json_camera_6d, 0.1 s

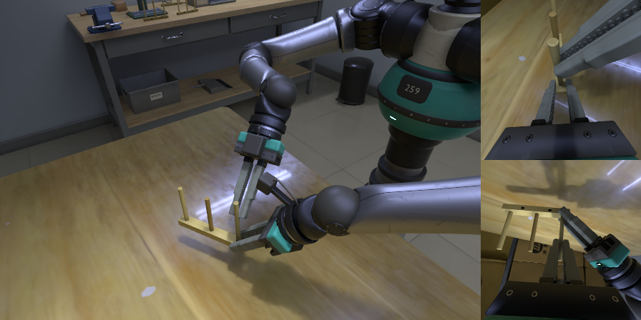R -1 92 534, -32 95 -8, 88 26 -40, 8. L -1 156 570, -60 38 71, 46 -56 69, 19. Camera 551, -3 -79 -61
{"right": {"position": [-0.001, 0.092, 0.534], "rotation": [0.356, 0.199, 0.913, 0.879, 0.259, -0.400], "gripper": 0.008}, "left": {"position": [-0.001, 0.156, 0.570], "rotation": [-0.656, -0.738, -0.156, 0.463, -0.557, 0.690], "gripper": 0.019}}

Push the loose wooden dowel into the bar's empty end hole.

{"right": {"position": [-0.001, 0.094, 0.535], "rotation": [0.356, 0.200, 0.913, 0.879, 0.259, -0.400], "gripper": 0.006}, "left": {"position": [0.000, 0.156, 0.570], "rotation": [-0.656, -0.738, -0.157, 0.463, -0.557, 0.690], "gripper": 0.000}}
